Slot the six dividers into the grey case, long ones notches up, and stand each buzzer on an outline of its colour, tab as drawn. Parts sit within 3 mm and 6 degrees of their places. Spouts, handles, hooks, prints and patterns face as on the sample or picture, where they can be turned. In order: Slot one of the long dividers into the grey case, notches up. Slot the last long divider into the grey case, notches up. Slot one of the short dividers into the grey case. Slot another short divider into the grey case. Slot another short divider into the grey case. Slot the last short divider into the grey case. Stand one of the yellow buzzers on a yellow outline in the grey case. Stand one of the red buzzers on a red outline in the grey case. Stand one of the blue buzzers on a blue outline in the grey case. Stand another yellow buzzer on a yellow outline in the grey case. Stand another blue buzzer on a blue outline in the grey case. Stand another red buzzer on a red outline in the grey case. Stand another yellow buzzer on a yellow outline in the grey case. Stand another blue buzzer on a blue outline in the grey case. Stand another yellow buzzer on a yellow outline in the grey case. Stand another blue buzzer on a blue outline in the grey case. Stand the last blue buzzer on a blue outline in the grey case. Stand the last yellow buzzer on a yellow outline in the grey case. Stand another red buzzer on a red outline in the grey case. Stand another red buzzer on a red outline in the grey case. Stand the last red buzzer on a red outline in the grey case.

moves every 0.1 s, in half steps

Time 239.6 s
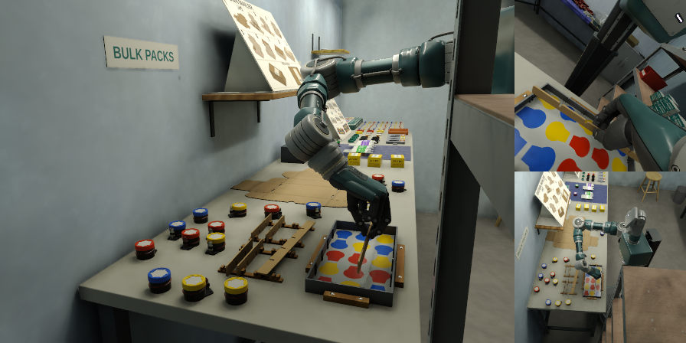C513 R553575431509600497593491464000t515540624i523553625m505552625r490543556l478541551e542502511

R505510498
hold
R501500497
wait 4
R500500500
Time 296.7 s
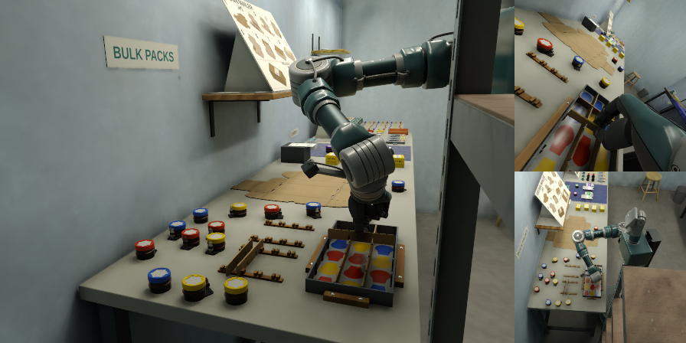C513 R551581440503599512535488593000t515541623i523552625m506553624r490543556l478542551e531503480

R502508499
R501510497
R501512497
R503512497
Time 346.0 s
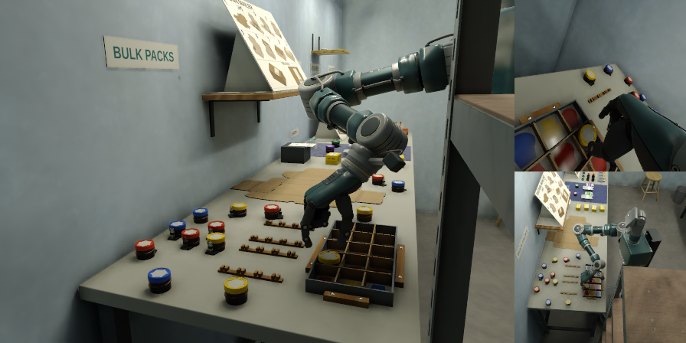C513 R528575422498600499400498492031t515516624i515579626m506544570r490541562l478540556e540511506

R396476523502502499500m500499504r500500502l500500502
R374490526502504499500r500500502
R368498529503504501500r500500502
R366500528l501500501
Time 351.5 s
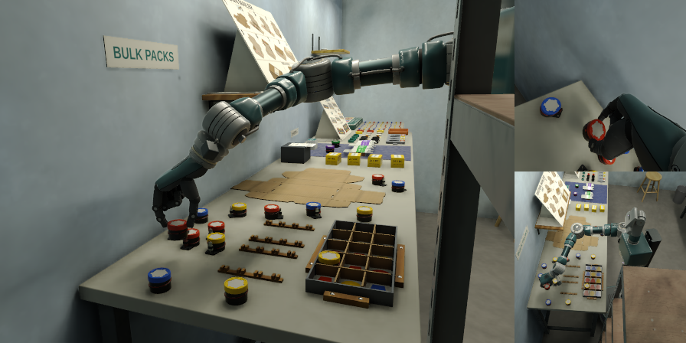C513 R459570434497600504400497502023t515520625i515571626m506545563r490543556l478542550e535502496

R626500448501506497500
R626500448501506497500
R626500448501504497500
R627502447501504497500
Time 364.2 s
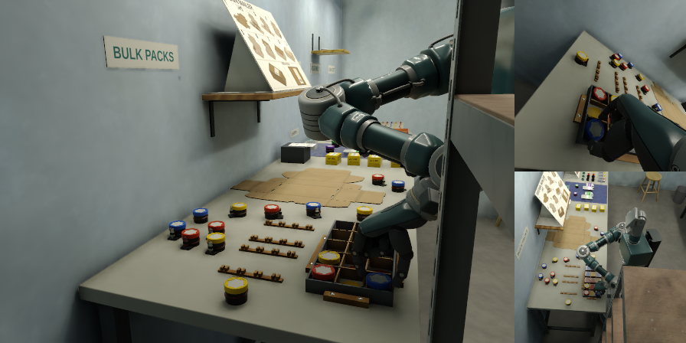C513 R549582400498600500419498558029t515516624i515576626m506545563r490543556l478542551e534519456

R489466500500502500500m500499508r500498507l501498506e491464500
R473454499500504500500m500500507r500499504l500499503
R440460499500508500500m500500505e492478526
R410476499500512500500r500500502l500500502e497504537
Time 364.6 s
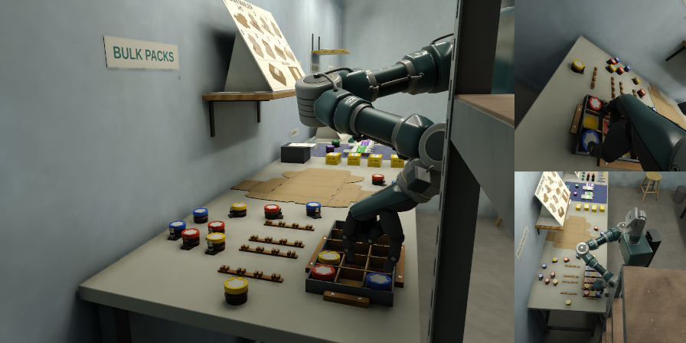C513 R544575400498600500420498560031t515515624i515579626m506544572r490541562l478540556e532512458

R386490501500514500500r500500502e499514538
R376498503500514500500r500500502e502518528
R374502502501514502500r500500502l500500502e499502513
R373502500501514502500r500500502e498490496
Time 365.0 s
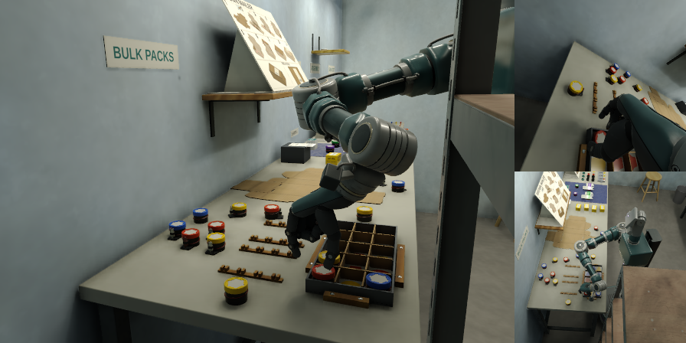C513 R517574400499600501427499569031t515515624i515579626m506543574r490540564l478540558e532514463

R375500500501514502500e498484486
R381502499501514502500l501499501e500488476
R405510499499512503500e502500471
R436516498499508503500e506514473
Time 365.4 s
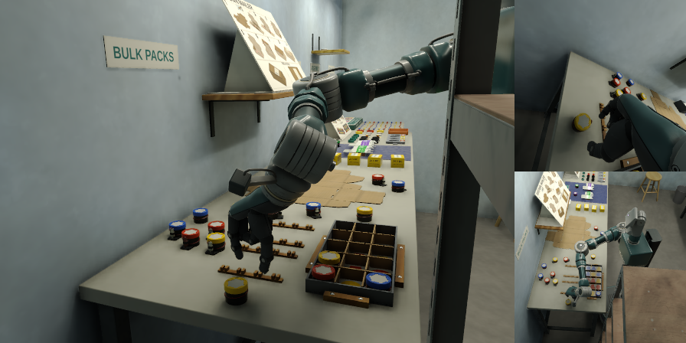C513 R495574400499600502434498575031t515515624i515579626m506543574r490540566l478539560e532512459

R469516499e507522486
R491512500e505518496
R500506500e503516497
Re502508499
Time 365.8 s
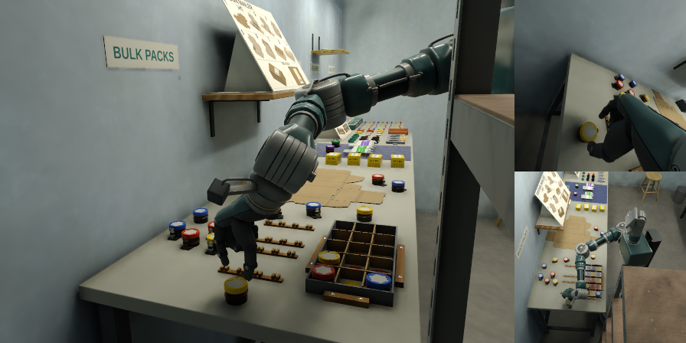C513 R488577400499600501436498577031t515515624i515579626m506543574r490540566l479539560e533516457

hold
R502500499
hold
R502508499
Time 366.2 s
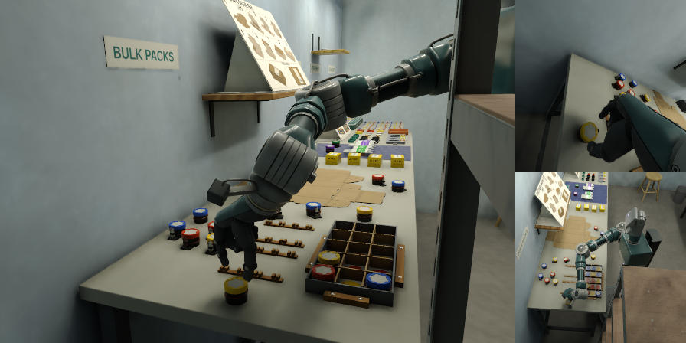C513 R488577400498600501436498577031t515515624i515579626m506543574r490540566l479539560e533516457

R502516499
R501520497
R501520497
R502518499498498501500
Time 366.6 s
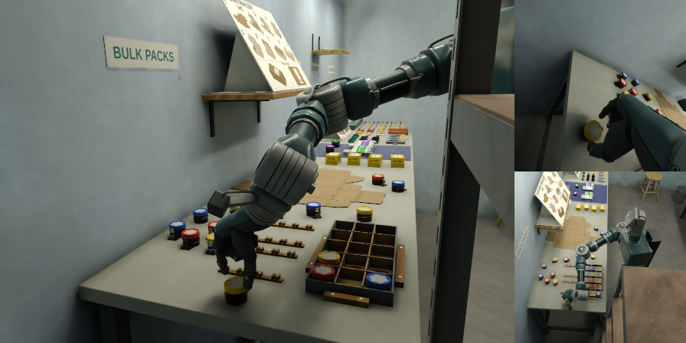C513 R488581399499600501436498576031t515515624i515579626m506543574r490540566l479539560e534518456

R502516499
R502512499
R502508499t500503500i500496500
R502504499500502500500t500505500i500494500
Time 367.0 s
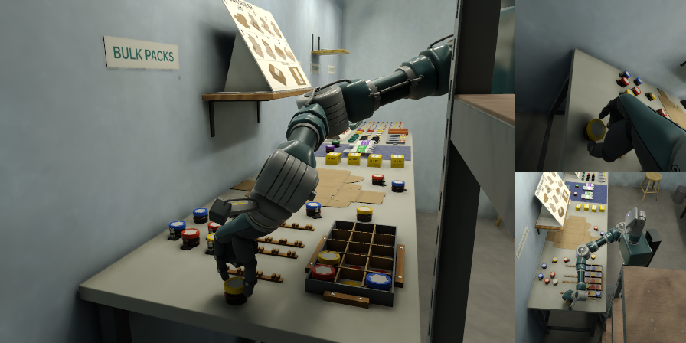C513 R488584399498600500435499576029t515517624i515577626m506543574r490540566l479539560e534519456

hold
Rt500504500i500493500
Rt500504500i500494500
Rt500502500i500496499
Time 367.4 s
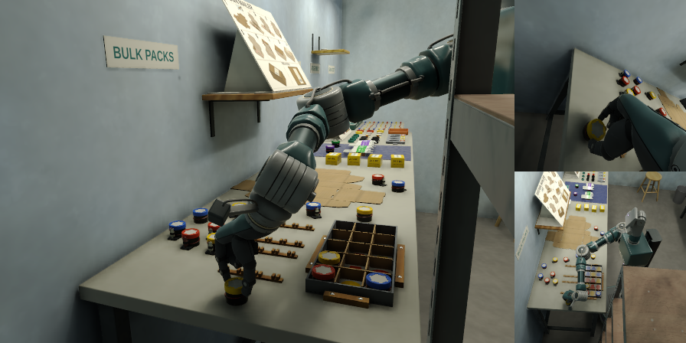C513 R488584399498600500436499577024t515519625i515572626m506543574r490540566l479539560e534519456

Rt500508499i501491498m500500498r500500498l500500498
R503496501t501513497i502487496m500500497r500500497
R503488501i502488497m500500497l501500497
R503476501m500500497r500500497l501501497
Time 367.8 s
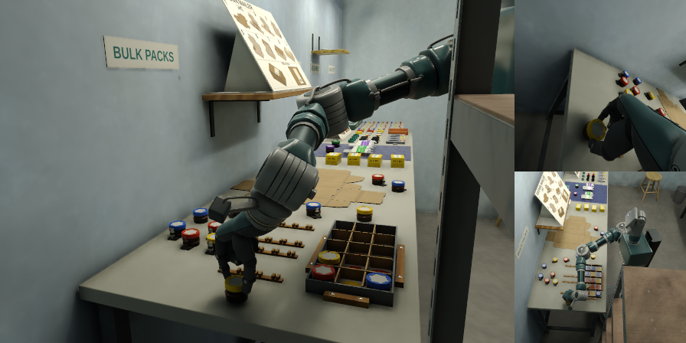C513 R488583399498600500436499577022t515520624i515571625m506543571r490540563l479539557e534519456

R504454500t501512498i501489498m500500497r500500497
R512436503500502500500t501511498m500500497l501500498
R541442517i501490498m500500497r500500497l500500498
R574460528500504500500m500500497l500500498
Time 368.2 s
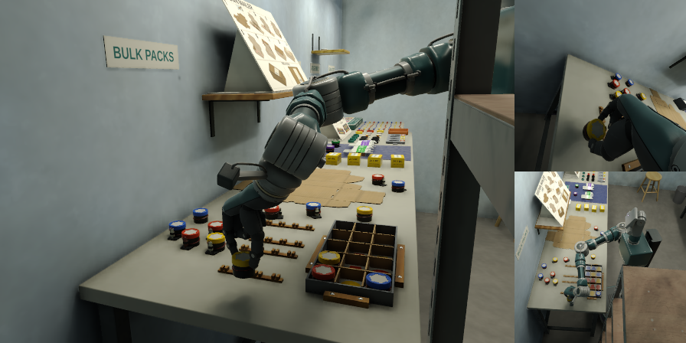C513 R494572401498600500436499577022t515520624i515571625m506543567r490540560l479540554e532514460

R603480539500506500500t500510498m500500497r500501497l500500498
R622492546e498498549
R631500548502506499500m500501498r500501498l500501498e494470545
R632500550502506499500t501510499m500501498r499501498e492452530
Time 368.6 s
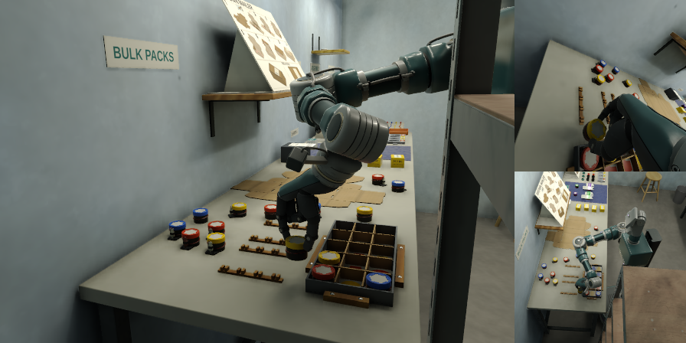C513 R518570411497600500440498580023t515520624i515571625m506544564r491541557l479540552e531512471

R634500549501506497500e493454519
R634500549501506497500m500501499r499501499l500501499e494454505
R632502550501508497500e494448487
R627502548e497470479
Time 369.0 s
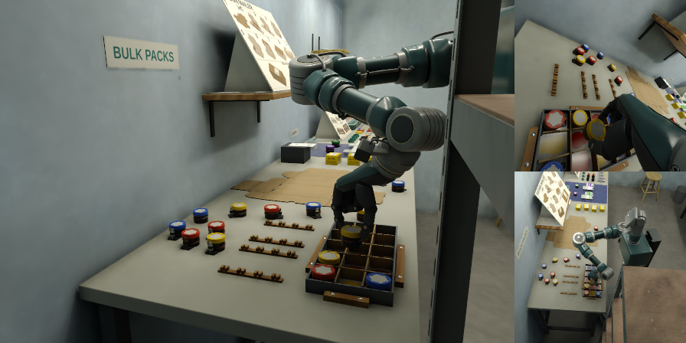C513 R545570422497600500443498582023t515520624i515571625m506545563r490542556l478541551e530502472

R608508539503506497500e501518487
R581514529e503536488
R546516514e501524493
R520514504e500508496
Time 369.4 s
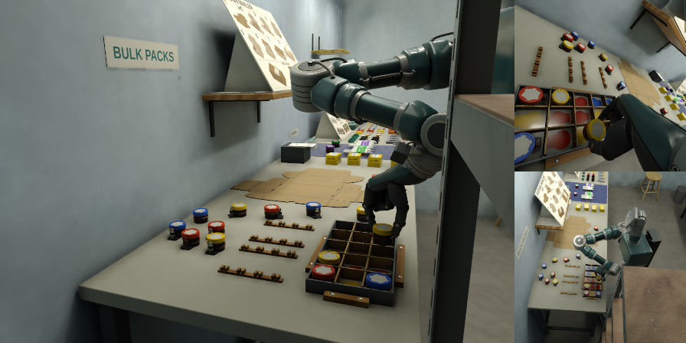C513 R559572428498600501445498583023t515520624i515571625m506545563r490542556l478541551e530505469

hold
hold
hold
R501512497
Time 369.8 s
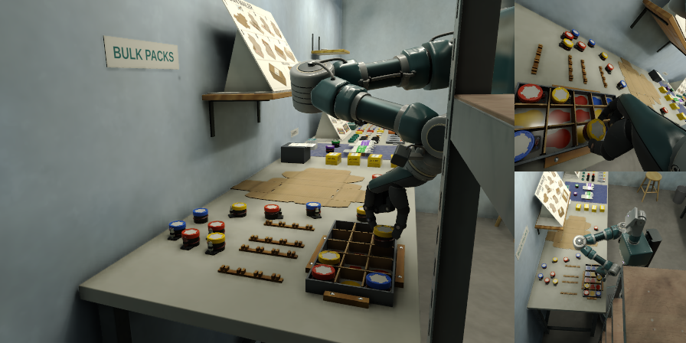C513 R559573428499600501445498583023t515520624i515571625m506545563r490542556l478541551e530506469

R499524498e503524507
R499530498e506534508
R500528500498502501500e508532507
R502526499e505524506
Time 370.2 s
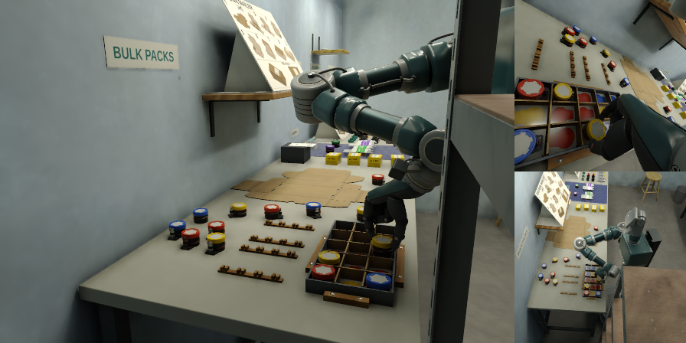C513 R559579428499600501445499584023t515520624i515571625m506545563r490542556l478541551e531511470

R502524499e506522504
R501518497e503514503
R501512497e502506499
Re501504502
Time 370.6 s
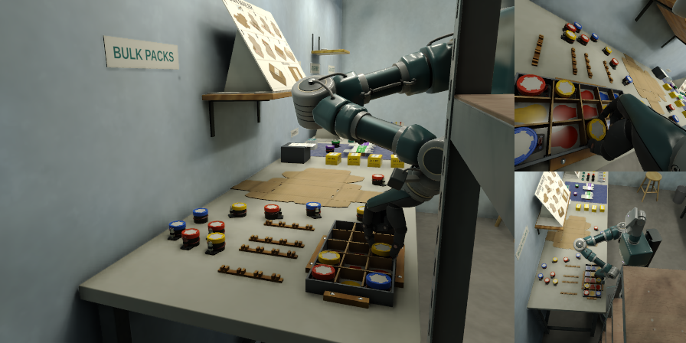C513 R559583428498600501445499584023t515520624i515571625m506545563r490542556l478541551e532514470

R502502499
hold
hold
R502500499503498501500t500505499i500495499
Rt499500500i500500501
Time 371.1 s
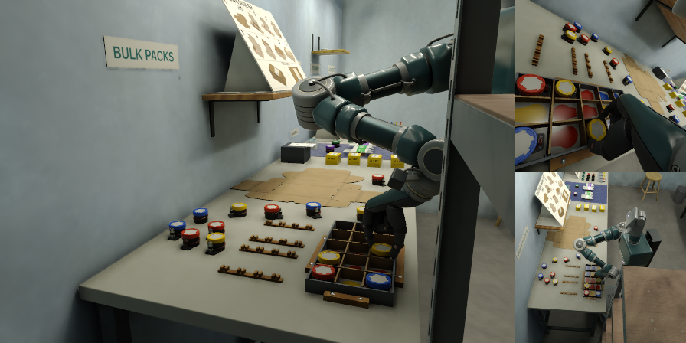C513 R559583428498600501445499584024t515520624i515571625m506545563r490542556l478541551e532515470

Rt500499500i500501500
Rt500498500i501501500
Rt500497500i500502499
Rt500496500i500502500
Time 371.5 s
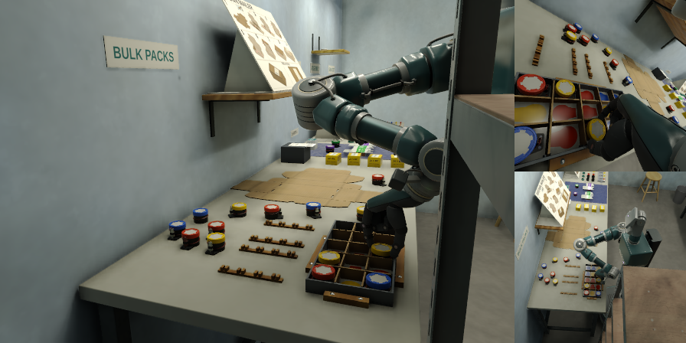C513 R559583428498600501445498583026t516518624i515574625m506545563r490542556l478541551e532515470

R501492497t500495500i500504500
R500480500t500495500i500503500e495480502
R491462504t500498500m500499503r500499502l500499501e487446506
R476450515498502501500t500501500i500501500m500499506r500499504l500499503e491440528
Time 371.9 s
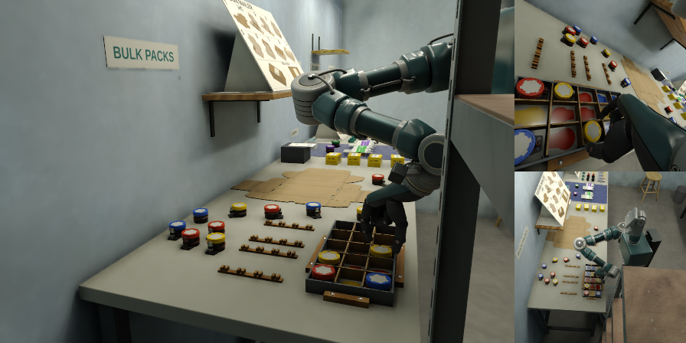C513 R559580428498600501445498583033t515514624i515577625m506545563r490542556l478541551e531510470

R448458535i500501500l501497504e498442564
R420478556500498500500m500500506r500499506l501499505e506444600
R399490568m500500506
R392496573499498503500r500500504l501500503
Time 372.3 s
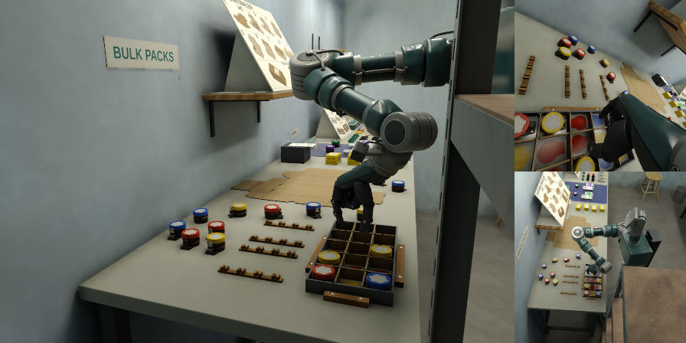C513 R543573438498600501444499583031t516515624i515578625m506544571r490540563l479539556e532498488

R391498574r500500502l500500502
R391500574r500500502l500500502
R391498574501498502500r500500502
R391498574
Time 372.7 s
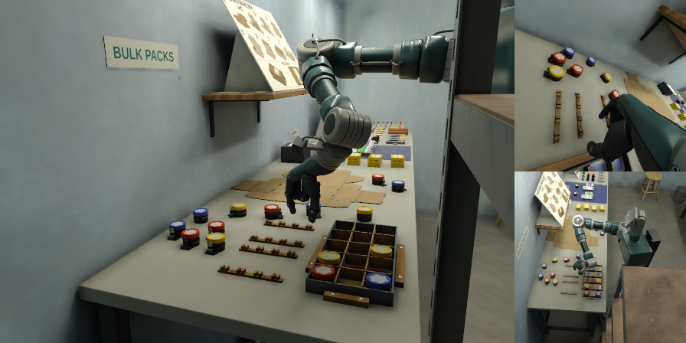C513 R519573454498600500444499583031t516515624i515578625m506544574r490540565l478539559e539489506

R392498573499498503500
R392500573499498503500
R391498574
R391500574502498504500
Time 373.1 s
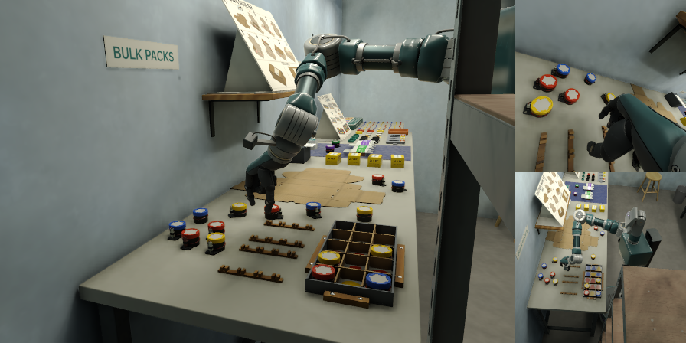C513 R496572470497600499443499582031t516515624i515578625m506544574r490540566l478539559e545487516

R392500571
R392500571499498503500
R393500570
R399504568
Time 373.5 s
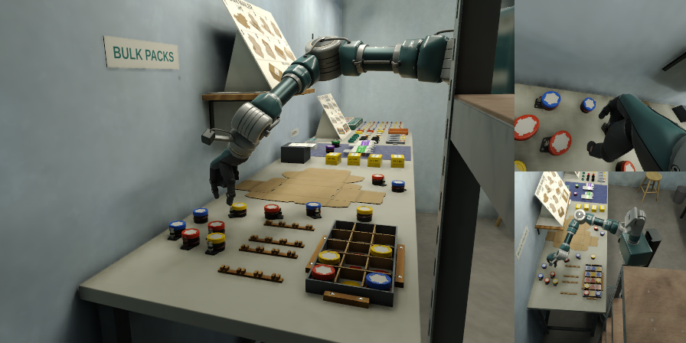C513 R472572485496600498442499581031t516515624i515578625m506544574r490540566l478539559e545489517

R418512552
R441520535501498502500
R470522516
R491516504
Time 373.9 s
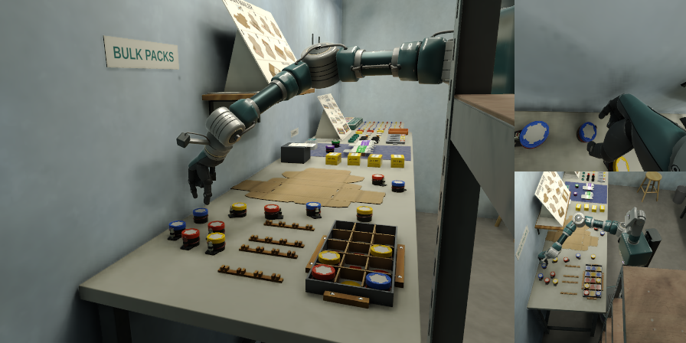C513 R459576495496600498441499581031t516515624i515578625m506544574r490540566l478539559e543493513

R500508496
R502502495
hold
hold
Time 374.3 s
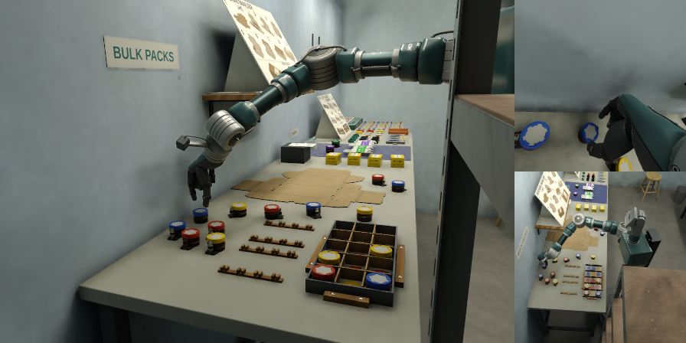C513 R458577495495600499441498581031t516515624i515578625m506544574r490540566l478539559e542494513

R501508497
R501516497
R501522497499500503500
R502520499499498503500
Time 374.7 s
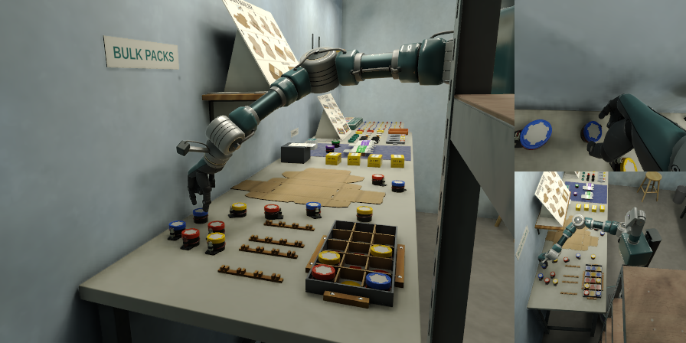C513 R458581494494600498441498581031t516515624i515578625m506544574r490540566l478539559e542496512

R502518499
R502514499
R503512497
R503508497t500503500i500497500
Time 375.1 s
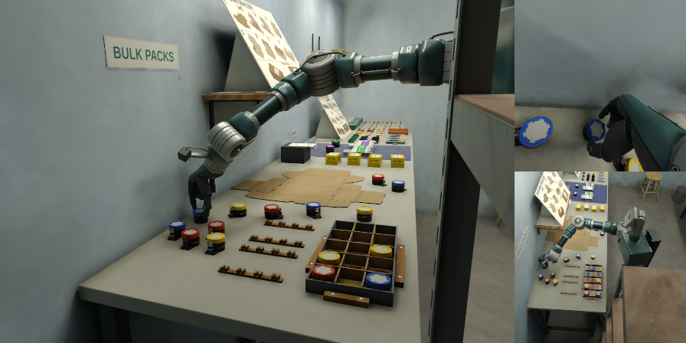C513 R458584494494600498440498580031t516515624i515578625m506544574r490540566l478539559e542498512

R501502497500502500500t500505500i500495500
hold
R501498497500502500500t500505500i500495500
Rt500504500i500495500
Rt499500500i500499500
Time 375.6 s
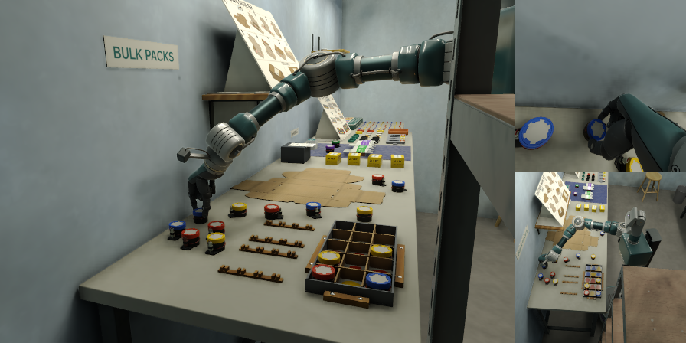C513 R458584494494600498441498581024t516520625i515573625m506544574r490540566l478539559e542498511

Rt500505499i501495499r500500499
R504498498501500502500t500511498i501490498m500500497r500500497l501500497
R504490498507500506500t501513498i501488498e495490494
R505478496513500509500m500500497r500500497
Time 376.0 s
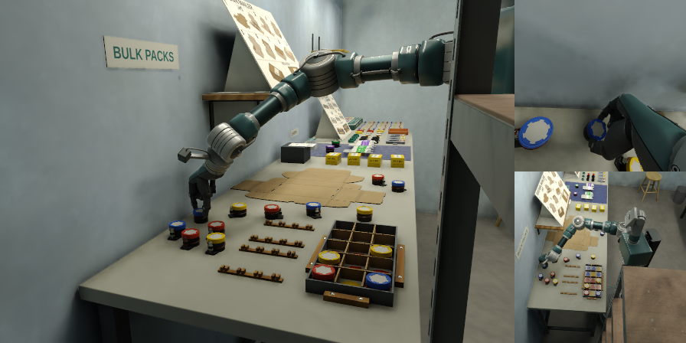C513 R458584495493600499441496581022t515521624i515572625m506544572r490540564l479539557e541497511

R505456491517500512500t501511498m500500497r500500497l501501498
R511440491518502511500t501510498i501489498m500500497l501501498
R529438482513504509500m500500497r500500497l500500498
R552452470506508504500i501490498m500500497r500500497l500500498
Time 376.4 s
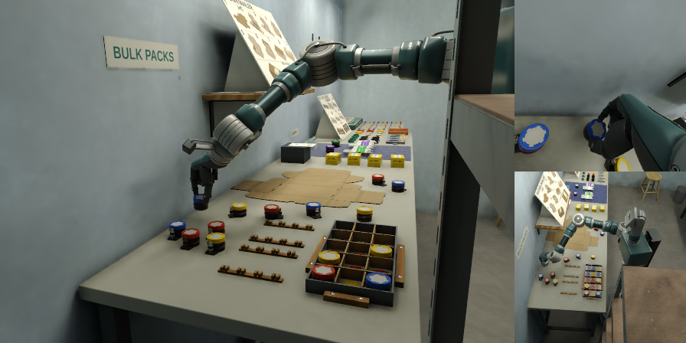C513 R461573493485598511443483580022t515521624i515572625m507544568r490540561l479540555e542490512

R580474457496512495500m500500497l500500498
R601490446487514491500m500500497r500501497l500501498
R613498440479514488500
R615500439479514488500t501509498m500501498l500501499
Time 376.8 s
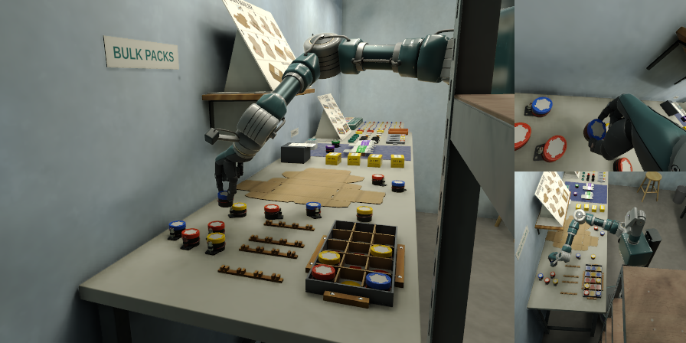C513 R477570484489599507449489585022t515521624i515572625m507544565r490541558l479540552e545487516

R616500437487516491500
R617500434496516495500m500501498r500501499l500501499
R618502431499516498500e485502482
R619502433499516498500
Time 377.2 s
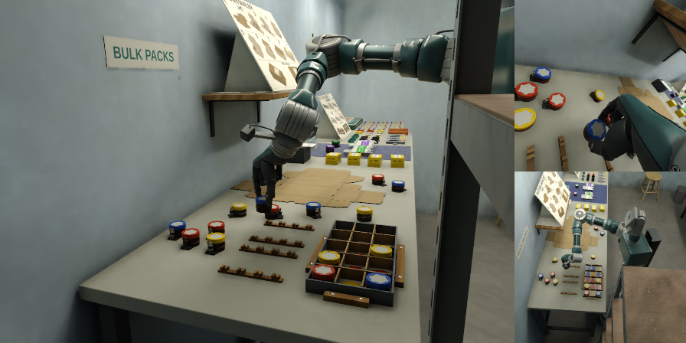C513 R504570470493600500460497591023t516521624i515572625m507545563r490542557l478542551e545487516

R620502435499518498500i501491498r499501499
R619502433499516498500e470512448
R616502432499516498500e463492427
R610502437501516497500e461482414
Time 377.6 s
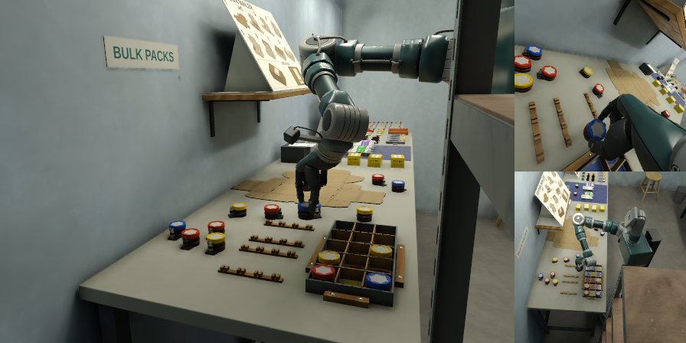C513 R528570457493600500470498595023t516521624i515572625m507545562r489543556l478542551e538488505

R590508451501512497500e469488426
R565516464498508496500e479488435
R537516479498506496500e488494459
R516512491
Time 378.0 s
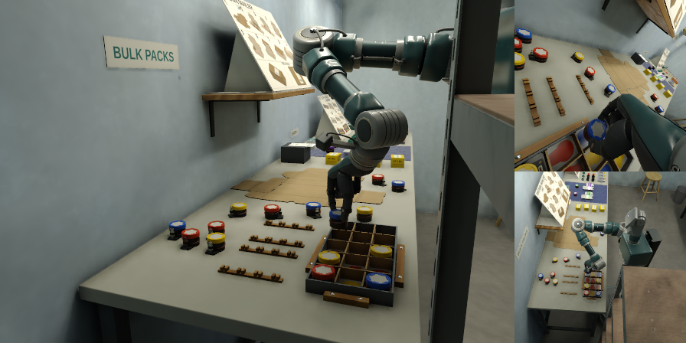C513 R542572450494600501477498597023t516521624i515572625m507545562r489543556l478542551e533485491

hold
hold
hold
hold
R503500497
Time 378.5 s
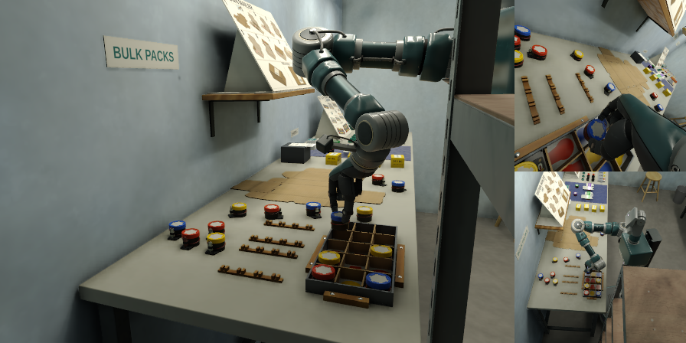C513 R543573450494600501477498597023t516521624i515572625m507545562r489543556l478542551e533486491

R503506497
R501516497500498500500
R499526498
R499530498
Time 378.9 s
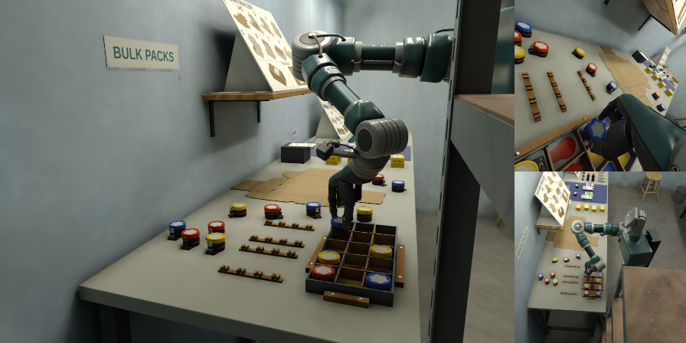C513 R542577450495600500477498597023t516521624i515572625m507545562r489543556l478542551e533488490

R501528497501498502500
R501524497
R501520497
R502514499
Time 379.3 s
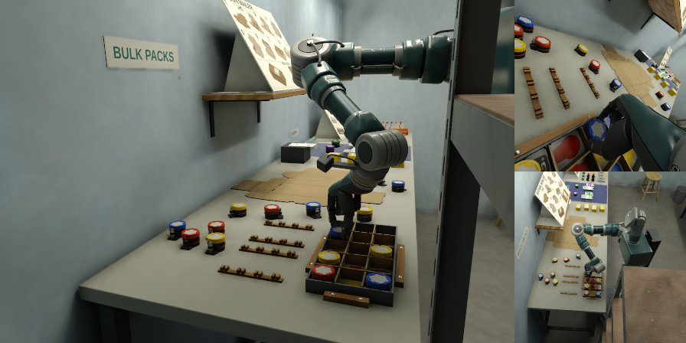C513 R542582450494600501476498597023t516521624i515572625m507545562r489543556l478542551e532492489

R502508499
hold
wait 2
Rt500505499i501495499
Rt500501500i500499500
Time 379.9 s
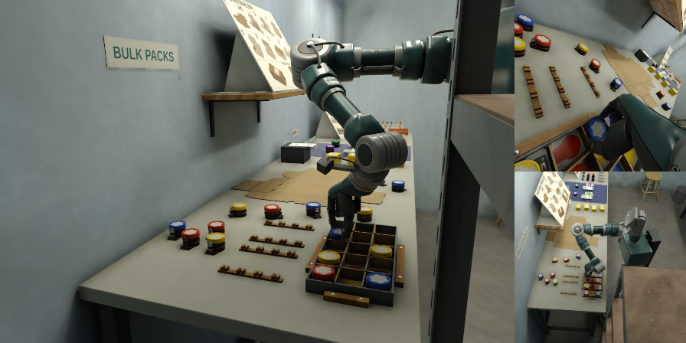C513 R542583450494600501476498597023t516521624i515572625m507545562r489543556l478542551e532493489

Rt500499500i500501500
Rt500498500i500502500
Rt500498500i500502500
Rt500497500i500503500
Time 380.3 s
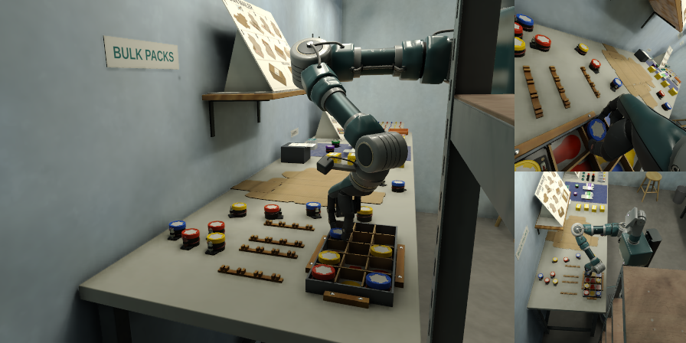C513 R542583450494600501476498597026t515519624i515574625m507545562r489543556l478542551e532493489

R503492497t500497500i500503500m500499502r500499501l500499501
R501482497i500503500m500499505r500500503l501498503
R490464502m500498507r500499504l501497504
R475452507m500498507r500499507l501499505
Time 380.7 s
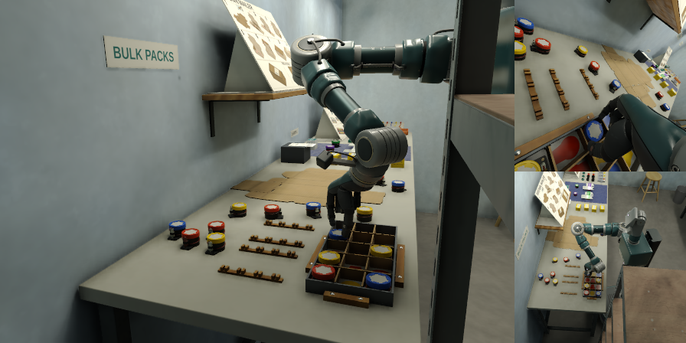C513 R541579450494600501476498597030t515516624i515577625m507544567r490542559l478540553e533490490

R443458515501500497500m500500506l500499503
R414472523501498497500m500500505r500499505l500500502
R392486529501498497500r500500502l500500502
R382496531r500500502
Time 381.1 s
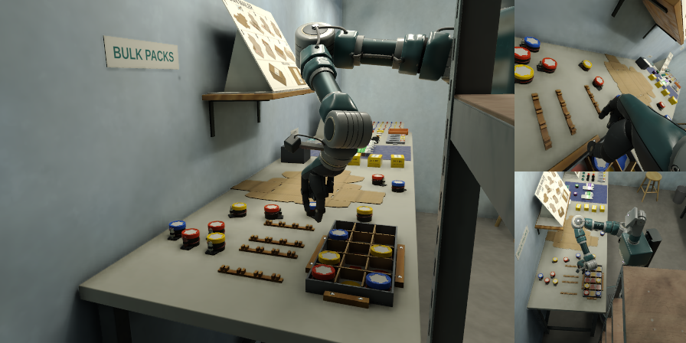C513 R525573454496600501475498597030t515516624i515578625m507543574r490540565l478539557e536482497

R379500533502498499500l501500502
R379498533502496499500
R379498533l501500501
R381500532500498500500
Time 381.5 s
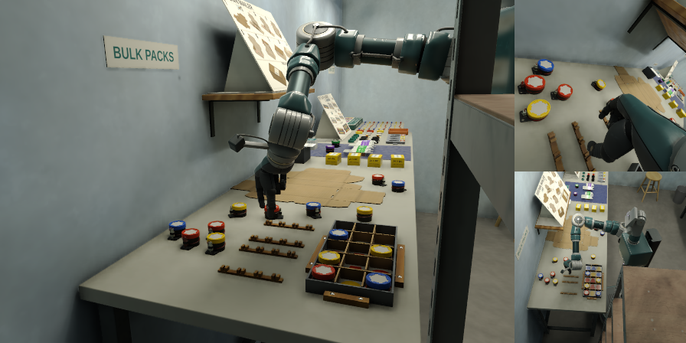C513 R499572461497600501473498596030t515516624i515578625m507543574r490541566l479539559e537482500

R383502533501498497500
R389504531501496497500
R413512522
R440520514
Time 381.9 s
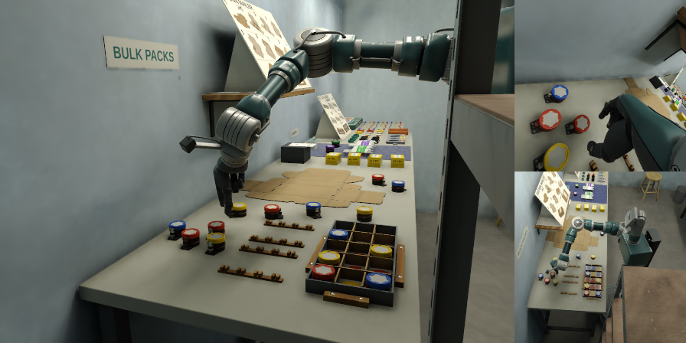C513 R476573468500600501472499596030t515516624i515578625m507543574r490541566l479539559e535486496

R470520507
R492516501
R501508497
hold
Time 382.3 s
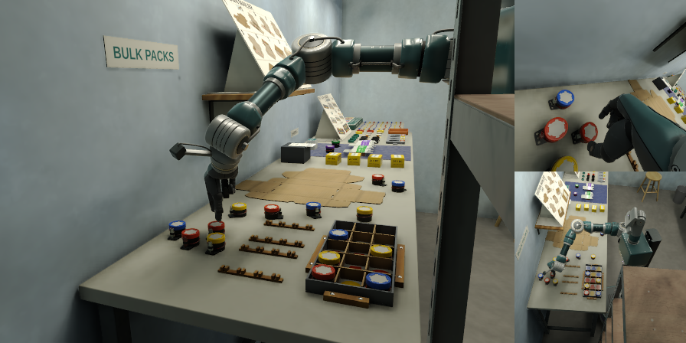C513 R472577469499600501471499596030t515516624i515578625m507543574r490541566l479539559e534489494

hold
hold
R503508497
R504516498
R502522499
